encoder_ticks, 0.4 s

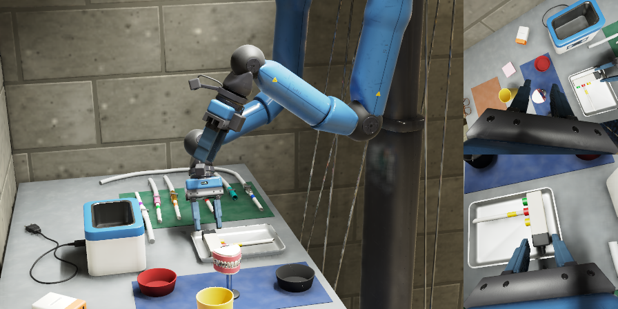R joints -8 -2 78 33 -67 101, 429 -55 844, 13 52 -84, 97 -24 0, 45. L joints -8 5 122 0 -99 139, 521 151 1111, 45 -7 -89, -68 -66 -30, 40. Torso joints 845. Base. Camera 1132 1545 1613, -41 -85 -31, -90 44 -2
1957,2025,2936,2422,1290,3195,45,1952,2099,3436,2047,921,3633,40,845,0,0,2048

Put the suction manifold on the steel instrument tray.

1925,1917,3219,2308,1193,3321,70,1952,2099,3436,2047,920,3633,40,845,0,0,2048
